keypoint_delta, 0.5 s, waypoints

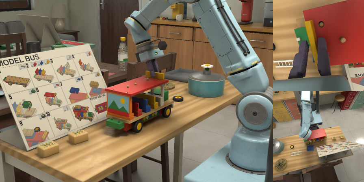R 65 313 1307, 31 92 -24, -60 -1 -80, 18. Camera 485, 0 28 96, 100 0 0

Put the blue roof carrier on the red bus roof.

R459471533519493496491493475
